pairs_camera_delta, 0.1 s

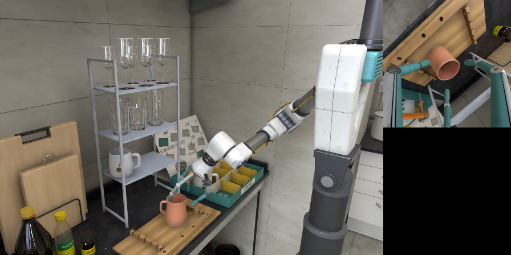R -43 274 1138, -52 73 44, -81 -59 2, 103, tips 0 -57 199, 50 29 200, -50 29 200. Base. Camera 746, 1 -95 -31

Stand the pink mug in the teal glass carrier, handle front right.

position x=-2 y=-18 z=-2 rotation rx=+2.2 ry=-9.4 rz=-6.6 grip=-10 thumb thumb_x=+0 thumb_y=+5 thumb_z=+0 index index_x=-4 index_y=-3 index_z=+0 middle middle_x=+4 middle_y=-2 middle_z=+0 | base forward=+0 left=+0 turn_left=+0.0
